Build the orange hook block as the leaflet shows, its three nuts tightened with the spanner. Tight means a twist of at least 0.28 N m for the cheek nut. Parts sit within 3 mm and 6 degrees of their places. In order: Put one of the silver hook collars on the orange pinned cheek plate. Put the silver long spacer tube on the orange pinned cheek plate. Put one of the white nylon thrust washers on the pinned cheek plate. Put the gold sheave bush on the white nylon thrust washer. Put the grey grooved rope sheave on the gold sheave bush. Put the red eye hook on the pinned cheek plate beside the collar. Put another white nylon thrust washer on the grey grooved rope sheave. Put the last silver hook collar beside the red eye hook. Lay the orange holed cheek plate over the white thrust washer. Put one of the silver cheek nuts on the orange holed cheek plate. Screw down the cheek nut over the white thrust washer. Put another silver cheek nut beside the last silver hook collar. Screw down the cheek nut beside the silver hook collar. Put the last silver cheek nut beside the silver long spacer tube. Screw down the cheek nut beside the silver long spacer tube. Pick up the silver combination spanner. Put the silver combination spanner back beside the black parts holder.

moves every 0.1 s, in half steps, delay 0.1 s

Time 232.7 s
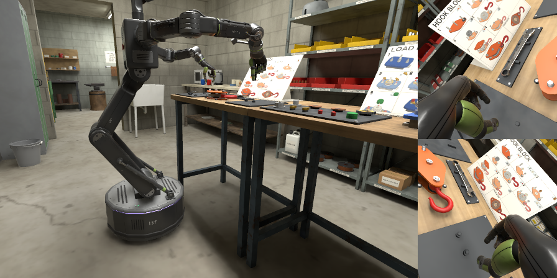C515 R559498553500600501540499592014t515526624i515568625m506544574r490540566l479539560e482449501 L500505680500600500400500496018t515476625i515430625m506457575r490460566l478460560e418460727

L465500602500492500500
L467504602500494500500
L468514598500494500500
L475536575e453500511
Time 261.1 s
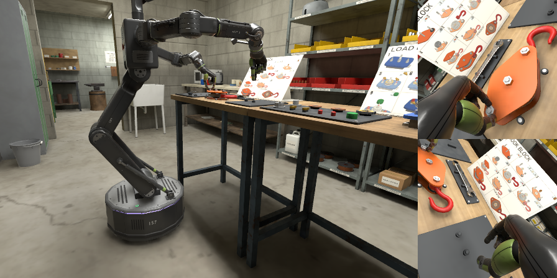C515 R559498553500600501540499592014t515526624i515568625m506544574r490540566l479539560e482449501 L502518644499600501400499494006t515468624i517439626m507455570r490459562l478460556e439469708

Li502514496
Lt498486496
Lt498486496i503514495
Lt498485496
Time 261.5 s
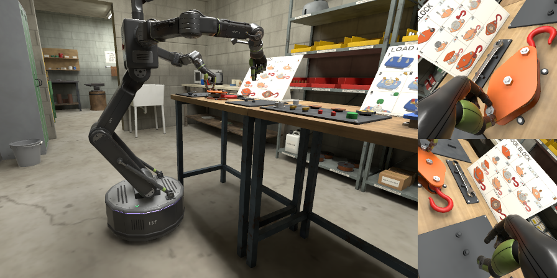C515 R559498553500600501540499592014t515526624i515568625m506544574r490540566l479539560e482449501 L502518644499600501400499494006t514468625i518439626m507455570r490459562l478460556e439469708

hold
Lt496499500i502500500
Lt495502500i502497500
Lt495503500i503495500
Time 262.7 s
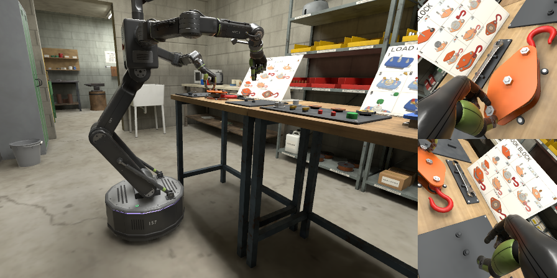C515 R559498553500600501540499592014t515526624i515568625m506544574r490540566l479539560e482449501 L502518644499600501400499494009t517470624i516437625m507455570r490459562l478460556e439469708

Lt497487497
hold
Li502513496
Lt498487496
hold
Lt498487496
Li503513495
hold
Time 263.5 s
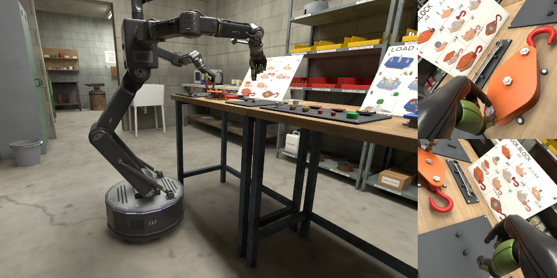C515 R559498553500600501540499592014t515526624i515568625m506544574r490540566l479539560e482449501 L502517644499600501400499494006t515468624i516439626m507455570r490459562l478460556e439469708

hold
Lt497502500i500498500
Lt497505500i500495500
Li500495500
Lt500503500i499496500
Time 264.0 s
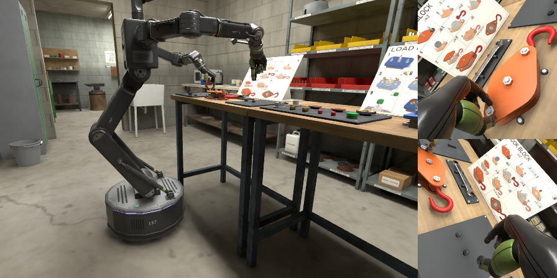C515 R559498553500600501540499592014t515526624i515568625m506544574r490540566l479539560e482449502 L502518644499600501400499494009t514470625i518438626m507455570r490459562l478460556e439469708

L496496501t502501500i498498500
Lt504501500i497499500
Lt503499500i497501500
Lt502496499i499505499
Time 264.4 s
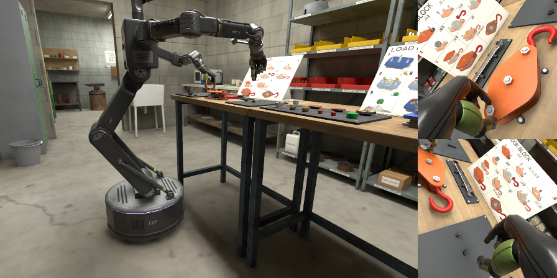C515 R559498553500600501540499592014t515526624i515568625m506544574r490540566l479539560e482449502 L502518644499600501400499494014t515473624i517434625m507455570r490459562l478460556e438469708

Lt501489498i501511498
Lt501485497i502515497
Lt497487497i502515497
hold
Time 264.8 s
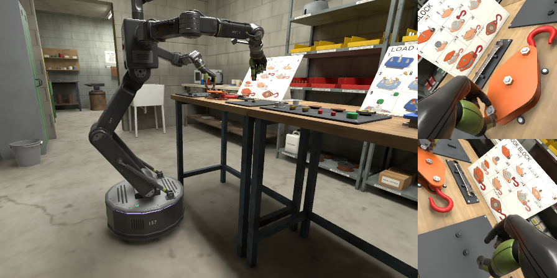C515 R559498553500600501540499592014t515526624i515568625m506544574r490540566l479539560e482449501 L502518644499600501400499494007t517469624i516438625m507455570r490459562l478460556e438469708

Li502514496
Lt499488497
hold
Li503514495
Lt499488496
hold
Lt498488496
Lt501489497i501512496
Lt500495499i500505498
Lt499503500i500497500
Lt499506500i501495500
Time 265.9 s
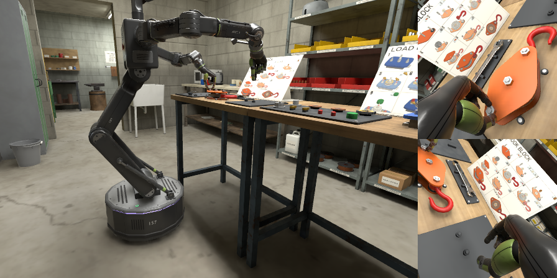C515 R559498553500600501540499592014t515526624i515568625m506544574r490540566l479539560e482449501 L502517644499600501400499494006t516468624i516438626m507455570r490459562l478460556e438469708

Lt499505500
Li500498500
hold
L498496498t501500500i499500500
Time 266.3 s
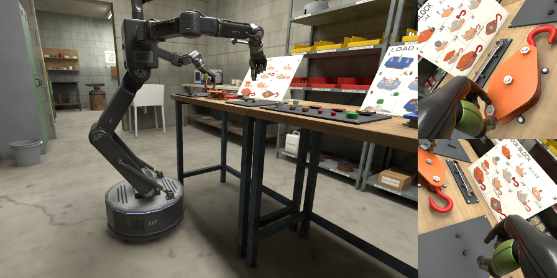C515 R559498553500600501540499592014t515526624i515568625m506544574r490540566l479539560e482449502 L502518644499600501400499494014t514473624i517434626m507455570r490459562l478460556e438469708

Lt501500500m500500501
Li498500500m500501504r500500502l500500501
Lm499501504l500500502
Lt500495500i500505500r500500503l501501503
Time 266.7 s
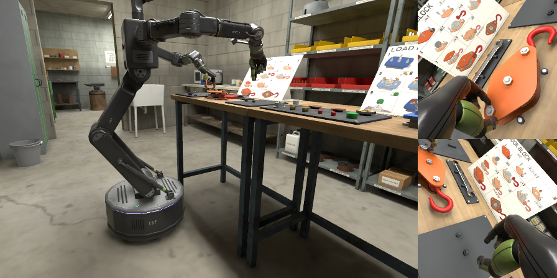C515 R559498553500600501540499592014t515526624i515568625m506544574r490540566l479539560e482449501 L502517644499600501400499494014t515473624i516433626m507456572r491459563l478460557e438469708

Li500506500m500500502
Lt500495500i501507500m500500501
Lt500496500i500502499
Lt500497499i501506498
Lt500492498i501510497m500500497r499500498l500500498
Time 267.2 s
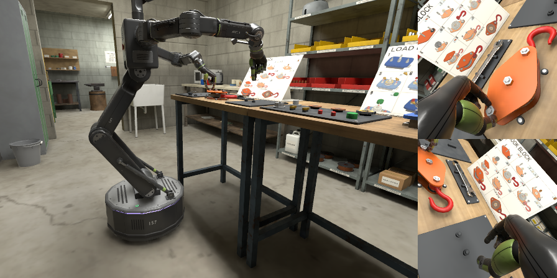C515 R559498553500600501540499592014t515526624i515568625m506544574r490540566l479539560e482449501 L502517644499600501400499494008t515469625i516437626m506456574r491459566l479461559e439469708

Lt501490497i502512497r499500497
Lm500500497l500500497
Lt501489497i502512496m500500497r500500497
Lm500500497r500500497l501499498
Li501513496m500500497l501499498
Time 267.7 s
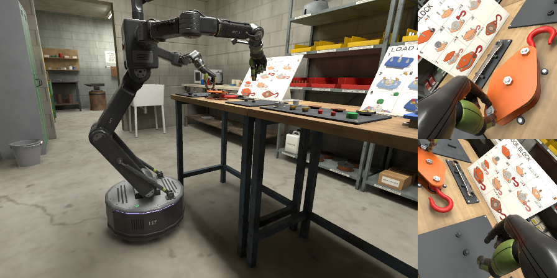C515 R559498553500600501540499592014t515526624i515568625m506544574r490540566l479539560e482449501 L502517644499600501400499494006t515468624i516439626m506456571r490460563l479460557e439469708

Lm500500497r500500497l500499498
Lm500500497l500500498
Lm500500497r500499497l500500498
hold
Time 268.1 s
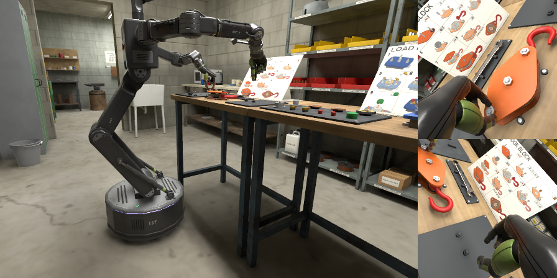C515 R559498553500600501540499592014t515526624i515568625m506544574r490540566l479539560e482449501 L502517644499600501400499494006t515468624i516439626m506456567r490460559l479459554e439469708

Lm500500497r500499498l500499498
hold
hold
Lm500499499r500499499
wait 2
Lt501493498i501507498m500501501r500501501l500500501
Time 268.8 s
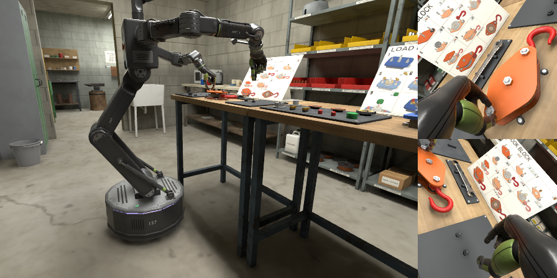C515 R559498553500600501540499592014t515526624i515568625m506544574r490540566l479539560e482449501 L502517644499600501400499494007t515468624i516439626m507455563r490458556l478458551e439469708

Lt500504500i500496500m500501503r500501502
Lt500505500i500495500r500501503l500501502
Lm500500503r500500503l501501502
Lt501502500i499498500m500500502l501501502
Lm500500502r500500502
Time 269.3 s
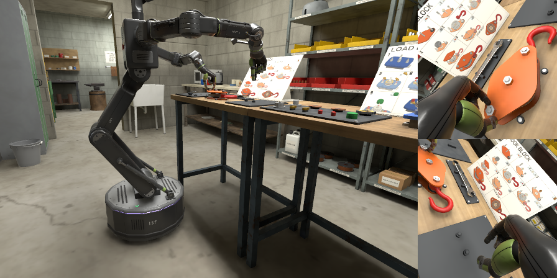C515 R559498553500600501540499592014t515526624i515568625m506544574r490540566l479539560e482449501 L502518644499600501400499494013t515473624i515434626m507456567r490459560l478460554e438469708

Lt501499500i499501500m500500502l500500501
Lt501495499i501506499l500500501
Lt501488498i502512498r500500501l500500501
Lt501484497i503516497m500500501
Lt497487497i502515496r500500501l500500501
hold
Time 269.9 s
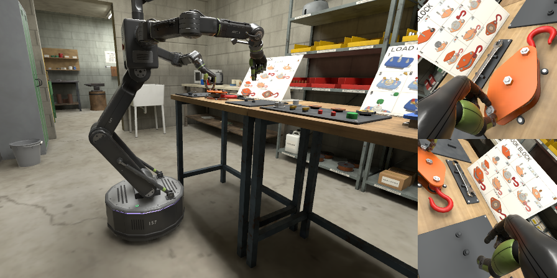C515 R559498553500600501540499592014t515526624i515568625m506544574r490540566l479539560e482449501 L502517644499600501400499494006t517468624i516438626m507456568r490459562l478460556e438469708

Lt496487496i502514495m500500501
Li504515495
Lt497486496r500500501
Lt497485497i504514496
Lt497484497i503514496
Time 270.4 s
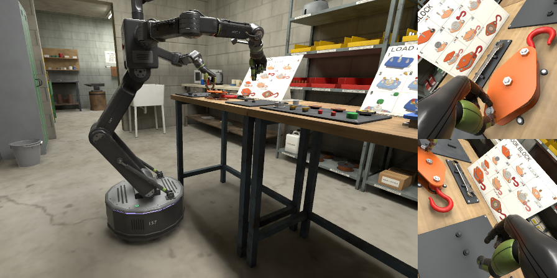C515 R559498552500600501540499592014t515526624i515568625m506544574r490540566l479539560e482449501 L502517644499600501400499494004t514467624i519440626m507456570r490459562l478460556e439469708

Lt497484497i502514496
Li500513496
Lt499490498i500503499
Lt495496499i503495502
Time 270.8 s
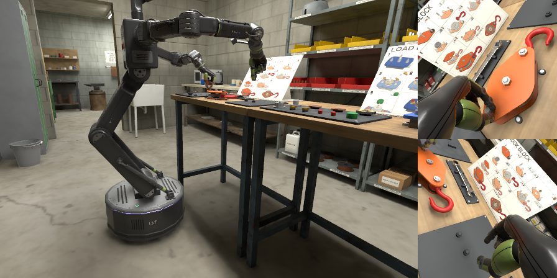C515 R558498552500600501540499592014t515526624i515568625m506544574r490540566l479539560e482449502 L501517643499600500400499495000t512463625i523453623m507456570r490459563l478460556e439468708

Lt489502499i506488503
Lt489503499i507487504
Lt495504499i502489502
Lt505506500i494491501
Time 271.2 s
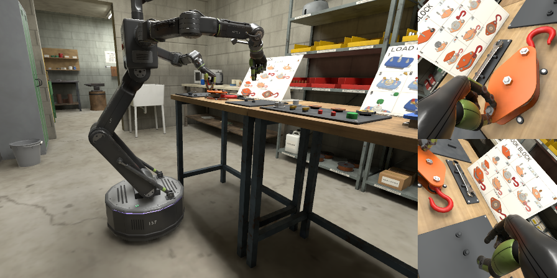C515 R559499553500600501540499592014t515526624i515568625m506544574r490540566l479539560e482449502 L502517644498600501400499494001t503466625i528444625m507456570r490459563l478460556e439469708

Lt512506500i489493500
Lt512505500i489496500
Lt499500500i500501500m500500501
Lt502501500i497499500m500500504r500500502l500500502
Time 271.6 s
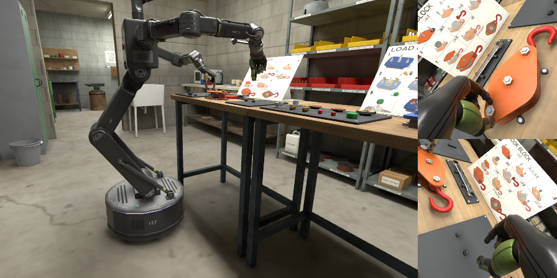C515 R559498553500600501540499592014t515526624i515568625m506544574r490540566l479539560e482449501 L502517644499600501400499494012t512472625i519434626m507456570r490459563l478460556e439469708

Lt502501500i497499500m500500504
Li495498499
Lr500500502
Rt500495501i500506501m500500504 Ll501501502
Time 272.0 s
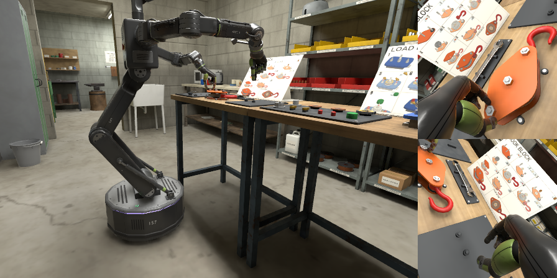C515 R559498553500600501540499592014t515526624i515568625m506544574r490540566l479539560e482449501 L502517644499600501400499494013t514473625i516434626m507456574r490459565l478460558e438469708

Rt500484502i500518502m499501519
Rt500471501i503526501m497528544 Ll501501501
Rt500468498i507529498m498551546
Rt501476497i505521497m500558530
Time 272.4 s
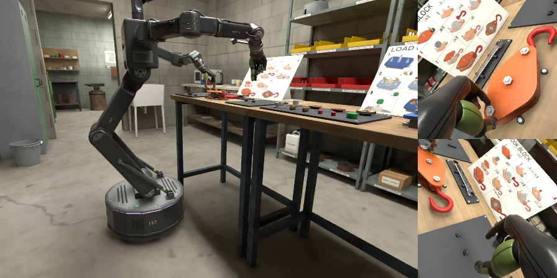C515 R559498553500600501540499592038t515512626i516584627m505546596r490540566l479539560e482449501 L502517644499600501400499494013t515473625i515433625m507456574r490459566l479461560e438469708

Ri506512498m502536508
Rm502518500
Ri502501500
Lt501501500i500499500
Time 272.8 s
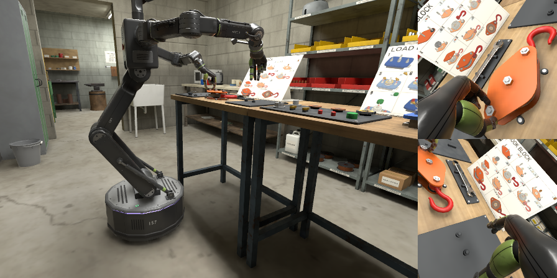C515 R559498553500600501540499592096t515488623i523605625m506602626r490540566l479539560e482449501 L502517644499600501400499494013t515473625i515433625m507456574r490459566l479461560e438469708

hold
R497498505t500505501i500495501m500495500 L498494502t500501500
R493498523500502500500t500511501i500486501m500489500 L496476503
R491500546500506500500t499515501i500486501m500489500 L493454509
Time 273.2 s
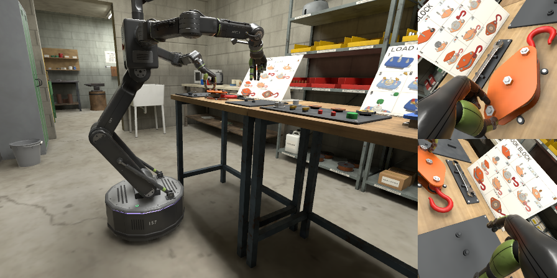C515 R559499553500600501540499592096t516489623i524604625m506605626r490540566l479539560e482449502 L502517644499600501400499494015t515474625i515433625m507456574r490459566l479461560e438468708

R488502572500510500500t499513501i500489500m500489500 L479440533500502500500e484460531
R485504591500514498500t500512500i500489500m500489500 L462436558
R483504602500518498500t500512500i500489500m500488500 L447452581500504500500
R483504604500522498500t500511500i500489500m500488500 L441470592500504500500
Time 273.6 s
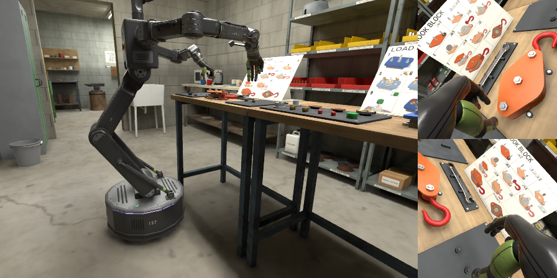C515 R557500567500600500547500588069t515505625i523588626m506590626r490540566l479539560e484449504 L499506650499600501400499495015t515474625i515433625m507456574r490459566l479461560e434462715

R483506604500522500500t500511500i500489500m500488500e532490538 L439480594500506500500
R483506602502524500500t500509500i500495500m500493500 L441482592500506500500
R483506602502526500500t500502500i500495500m500494500 L441482594500506500500
R483506602500526500500t500503500 L441482594498506500500
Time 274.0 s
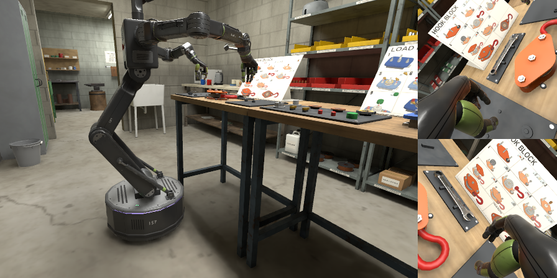C515 R554501589500600500561500580042t515519625i523574626m506576626r490540566l479539560e490447512 L486501670500600501400500499015t515474625i515433625m507456574r490459566l479461560e414458729

R485506601500524500500t500502499i500496499m500497499 L441480592498506500500e378474534
R485506601500524500500t500502500i500499500 L441482592500504500500e384470521
R484506599502524500500m501499500e535496584 L448486585500504500500
R484508599500524500500i500501500e529494587 L454492571
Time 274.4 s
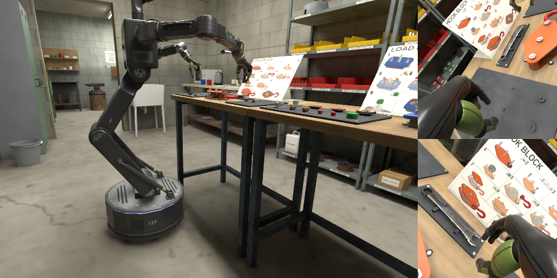C515 R551503610500600500574500567035t515521624i523571625m506572625r490540566l479539560e498447526 L473497690500600500400500503015t515474625i515433625m507456574r490459566l479461560e388453736

R486512597500522500500 L467504551500502500500
R485522591500518500500 L480516529
R488540569502512498500 L492512511
R492554542502508498500
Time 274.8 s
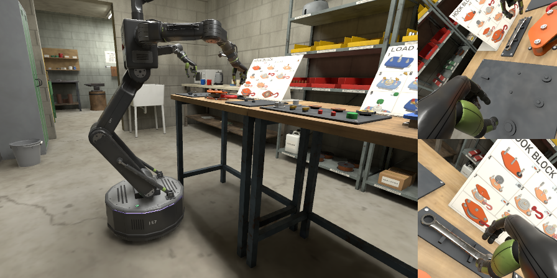C515 R548507632500600500584501555036t515521625i523572625m507572625r490540566l479539560e503448545 L466498702501600499400501504015t515474625i515433625m507456574r490459566l479461560e373451736

R496554517500506500500
R498540502500502500500
R498520498
R498506498 L498498498
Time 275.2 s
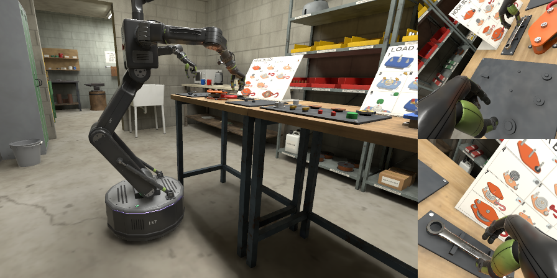C515 R547517638500600499586500551036t515521625i523572625m507572625r490540566l479539560e504454552 L466499702500600500400500504015t515474625i515433625m507456574r490459566l479461560e373451736

hold
hold
hold
hold
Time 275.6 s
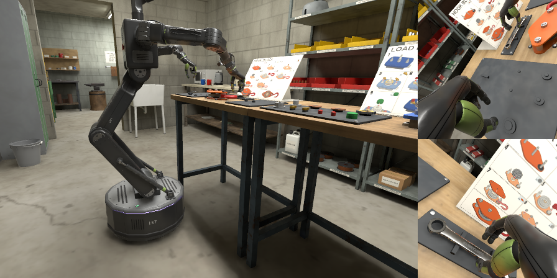C515 R547518638500600500586500551036t515521625i523572625m507572625r490540566l479539560e504454553 L466499702500600500400500504015t515474625i515433625m507456574r490459566l479461560e373451736

L499496494
hold
hold
L499498496
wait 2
R497500496 L500498498
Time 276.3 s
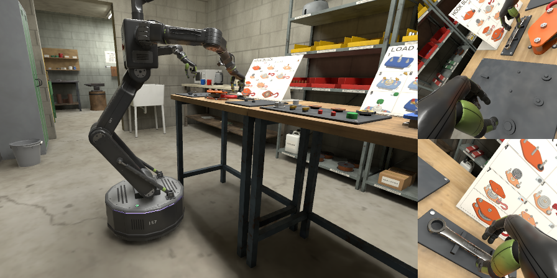C515 R547518638500600500586500551036t515521625i523572625m507572625r490540566l479539560e504454552 L466498702500600500400500504015t515474625i515433625m507456574r490459566l479461560e373451736

R497504496
R497510496e501498506
R499510496e501498506
R499508496e501502504
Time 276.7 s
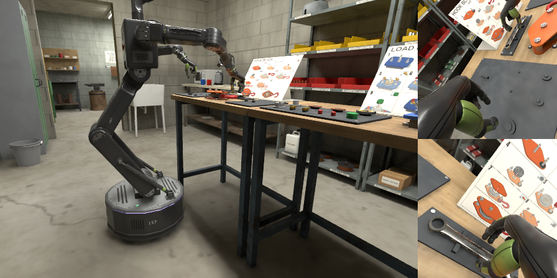C515 R547520637500600500586500551036t515521625i523572625m507572625r490540566l479539560e504454553 L466498702500600500400500504015t515474625i515433625m507456574r490459566l479461560e373451736

R497508496e498510498
R497508496e498512498
R499510496502500500500e500504502
R499512496e500506502
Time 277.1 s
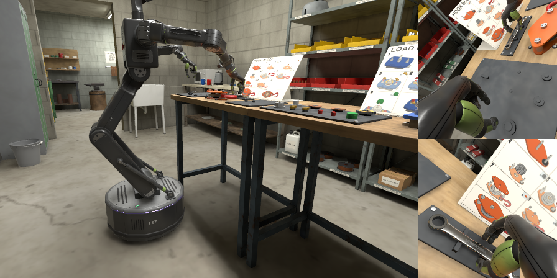C515 R547522637500600500586500551036t515521625i523572625m507572625r490540566l479539560e504455552 L466498702500600500400500504015t515474625i515433625m507456574r490459566l479461560e373451736

R497508496
R497508496
R498510498
R500510498
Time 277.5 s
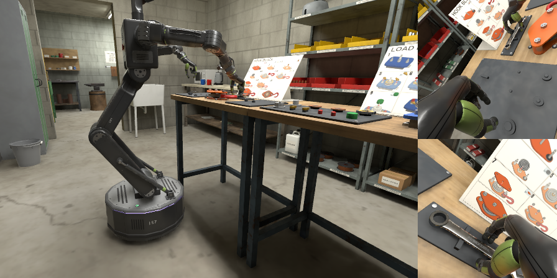C515 R547525637500600500586500551036t515521625i523572625m507572625r490540566l479539560e504457552 L466498702500600500400500504015t515474625i515433625m507456574r490459566l479461560e373451736

R500510498
R498510498
R497498496
hold
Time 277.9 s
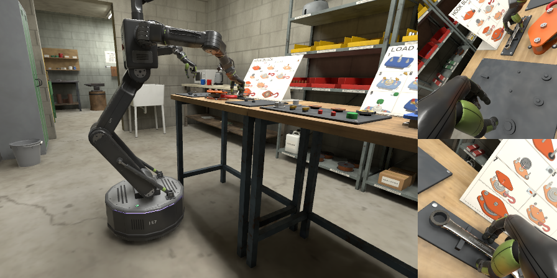C515 R547526637500600500586499551036t514521625i523572625m507572625r490540566l479539560e504458553 L466498702500600500400500504015t515474625i515433625m507456574r490459566l479461560e373451736

hold
hold
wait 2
R500496498
R500494498t500506500i500496500m500495500
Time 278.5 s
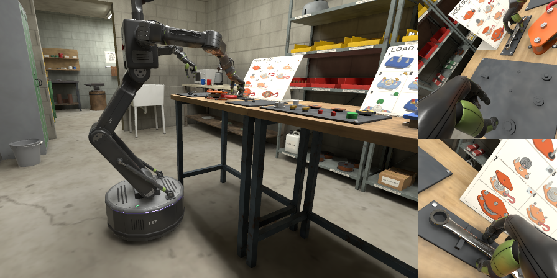C515 R547526637500600500586500551036t515521625i523572625m507572625r490540566l479539560e504458553 L466498702500600500400500504015t515474625i515433625m507456574r490459566l479461560e373451736

R500494498500500500500
Rt500506500i500496500m500494500
Rt500506500i500496500m500494500
Rt500505500i500496500m500494500
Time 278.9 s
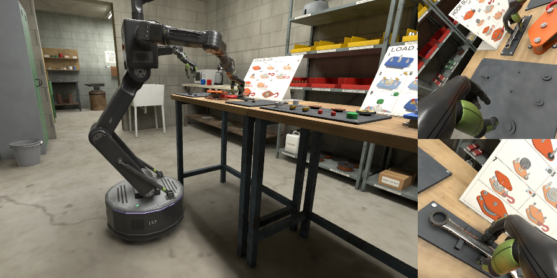C515 R547525637500600500586500551026t515527625i523568625m507567625r490540566l479539560e504457553 L466498702500600500400500504015t515474625i515433625m507456574r490459566l479461560e373451736

Rt500505500i500496500m500494500
Rt500501500i500495500m500494500
Rm500499499
Ri500495500
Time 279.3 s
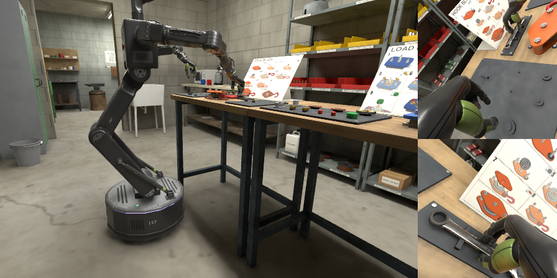C515 R547525637500600500586500551017t515530625i524563625m507561626r490540566l479539560e504457553 L466498702500600500400500504015t515474625i515433625m507456574r490459566l479461560e373451736

Ri500495500
R498496498t500503499i500499500m499499500
Rt501509498i500498499m499496499r500500499l500500499
Rt501515496i499497498m499494498r500500497l500500497
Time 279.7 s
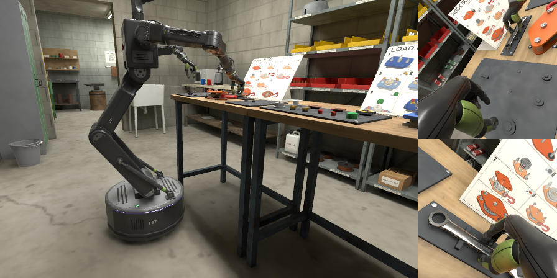C515 R547526637500600500586500551016t515529625i524560626m507561625r490540566l479539560e504457553 L466498702500600500400500504015t515474625i515433625m507456574r490459566l479461560e373451736

Rt502517495i499494497m500493497l501500497
Rt501514496i499493498r500500497
Rt500506498i499493498m500496499r500500497l501501498
Rm500496499r500500497l501500498
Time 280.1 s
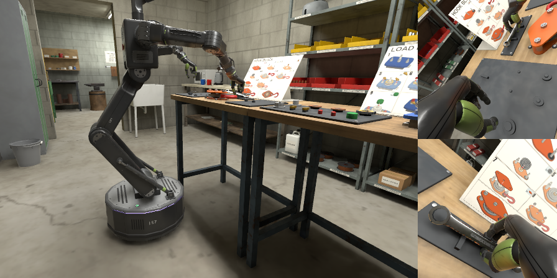C515 R547526637500600500586500551000t516542622i523557624m506556623r490540563l479539557e504457553 L466498702500600500400500504015t515474625i515433625m507456574r490459566l479461560e373451736

Rr500500497l500500498
Rt501505498m500496498r500500497l500500498
Ri500498500l500500498
Rr500501497l500501498
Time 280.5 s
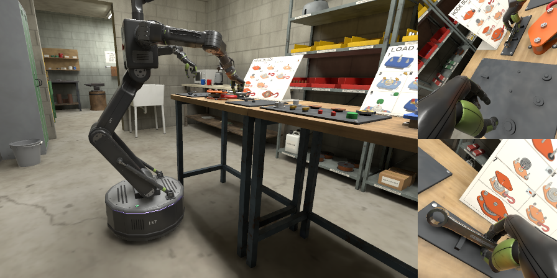C515 R547525637500600500586500551000t515542622i523553623m506553623r490540560l479540554e504457553 L466498702500600500400500504015t515474625i515433625m507456574r490459566l479461560e373451736

Rt500505499l500501498
Ri499497499
Rm499497499r499501499l500501499
Rl500501499
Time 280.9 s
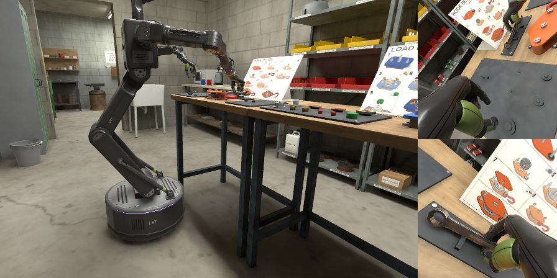C515 R547525637500600500586500551000t515542622i523553624m506553623r491541557l479541552e504457553 L466498702500600500400500504015t515474625i515433625m507456574r490459566l479461560e373451736

Rt500505498m500496499r499502499
Ri500497499
Rt500503499i500498499m500498499r500501500
Rt500500501i499500500m500501500r500499500
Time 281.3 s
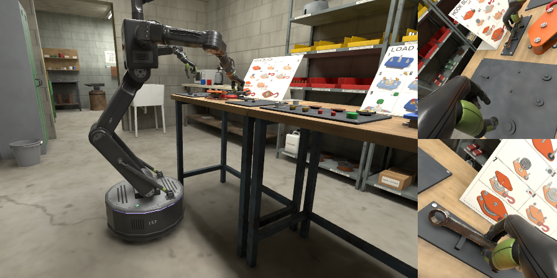C515 R547525637500600500586500551000t515542622i523553624m506552623r490542556l478542551e504457553 L466498702500600500400500504015t515474625i515433625m507456574r490459566l479461560e373451736

Rt500498500i500503500m500503500
Rt500496500i500505500m500505500r500499500
Rt500488500i501512501m500512500r500499502l500499502
Rt500481501i501518501m500518501r500499504l501497503
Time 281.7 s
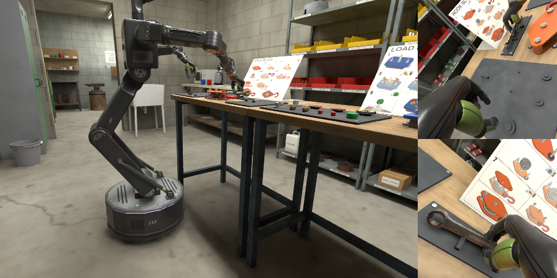C515 R547525637500600500586500551001t515540623i523556624m506555623r490541556l478542551e504457553 L466498702500600500400500504015t515474625i515433625m507456574r490459566l479461560e373451736

Rt500481501i501517501m499518501l501498505
Rt500491501i500508501m499514501r500500506l500499503
Ri500500501m500506501l500500502
Rt500502500m501497500r500500504l500500502
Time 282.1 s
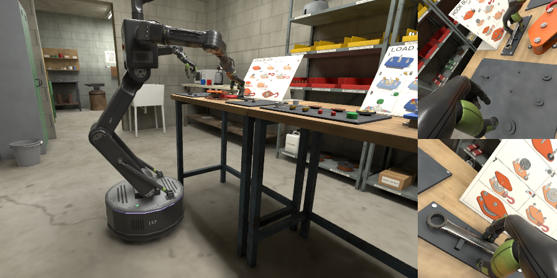C515 R547525637500600500586500551039t515520624i524574625m506576625r490540561l479539555e504457553 L466498702500600500400500504015t515474625i515433625m507456574r490459566l479461560e373451736

R500494498m501494500
R500490498r500500502
R498490498l501500502
R497494496
